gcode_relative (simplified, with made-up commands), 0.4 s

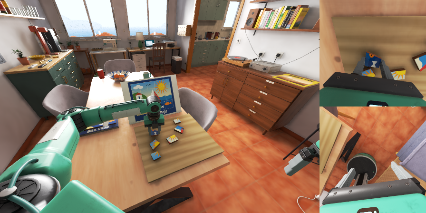R 425 -286 253, 0 0 -100, 0 -100 0, 110. L 556 265 45, 0 0 -100, 57 -82 0, 45. Base. Camera 135 36 579, 74 34 -58, 41 -91 0

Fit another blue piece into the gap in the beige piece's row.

T1 G91 G1 X-0.2 Y-0.3 Z0.0
T2 G91 G1 X-13.3 Y39.2 Z22.7 A0.0 B0.0 C-9.0 S32.4
